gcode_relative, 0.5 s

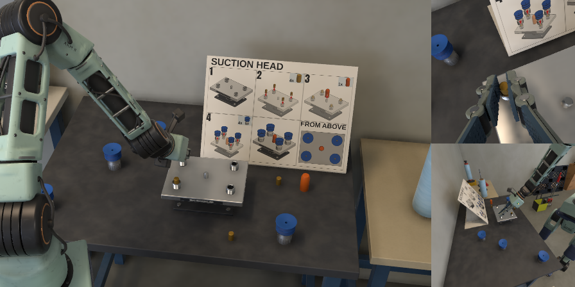R 425 -371 939, 60 -37 -72, -51 -86 1, 13. Base. Camera -705 -160 1930, 74 -20 -64, -26 -97 0

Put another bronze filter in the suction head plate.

G91 G1 X0.0 Y-0.1 Z-2.5 A0.0 B-0.2 C0.0 S0.0
